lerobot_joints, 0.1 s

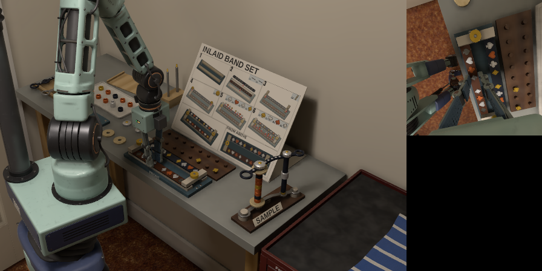R joints -52 21 -26 139 24 23 83, 310 149 47, 1 0 -100, 98 22 1, 24. Torso joints 396. Base. Camera -340 -1125 1093, 45 69 -56, 84 -54 0
{"j1.pos": -52.5, "j2.pos": 21.4, "j3.pos": -26.4, "j4.pos": 138.7, "j5.pos": 24.1, "j6.pos": 23.1, "j7.pos": 82.8, "grip.pos": 17, "t1.pos": 396.2, "forward.pos": 0.0, "left.pos": 0.0, "turn_left.pos": 0.0}

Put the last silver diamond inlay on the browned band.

{"j1.pos": -52.5, "j2.pos": 21.4, "j3.pos": -26.5, "j4.pos": 138.7, "j5.pos": 24.1, "j6.pos": 23.1, "j7.pos": 82.8, "grip.pos": 24, "t1.pos": 396.1, "forward.pos": 0.0, "left.pos": 0.1, "turn_left.pos": 0.0}
